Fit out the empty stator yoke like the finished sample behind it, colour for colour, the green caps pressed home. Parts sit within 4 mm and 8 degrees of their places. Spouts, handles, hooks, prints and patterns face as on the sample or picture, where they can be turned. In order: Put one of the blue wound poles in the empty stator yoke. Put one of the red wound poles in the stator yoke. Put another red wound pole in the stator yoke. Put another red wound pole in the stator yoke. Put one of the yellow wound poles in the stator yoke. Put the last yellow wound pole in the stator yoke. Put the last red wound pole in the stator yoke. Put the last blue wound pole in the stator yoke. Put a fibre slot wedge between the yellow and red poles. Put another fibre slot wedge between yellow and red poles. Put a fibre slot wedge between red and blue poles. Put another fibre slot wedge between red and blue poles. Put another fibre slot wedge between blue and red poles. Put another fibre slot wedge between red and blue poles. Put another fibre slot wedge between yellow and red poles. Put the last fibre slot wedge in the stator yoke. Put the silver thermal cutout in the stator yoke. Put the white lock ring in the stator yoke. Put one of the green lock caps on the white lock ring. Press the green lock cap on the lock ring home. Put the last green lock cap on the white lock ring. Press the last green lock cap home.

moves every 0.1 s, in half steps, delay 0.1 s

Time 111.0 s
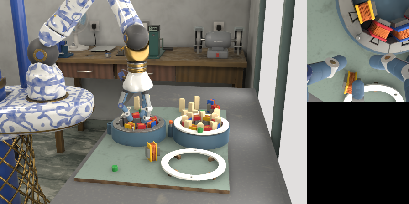C518 R488601521500600501599500516036t500474646i523513646m477513646e452496584

R547526417498470499500
R536536436498478499500
R522536464498488499500
R510530485
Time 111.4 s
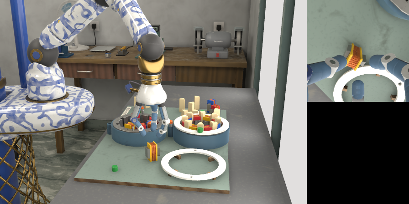C518 R497606504499600500594501535036t500474646i523513646m477513646e461507569

R503516497
hold
hold
hold
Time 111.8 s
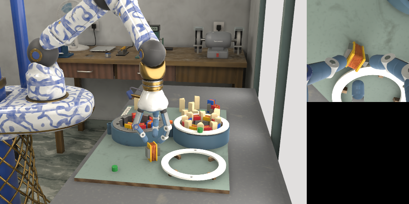C518 R498609503500600500593500535036t500474646i523513646m477513646e462510567

R498508499500498500500
R498518496
R498522496e510512498
R500518500e509510502
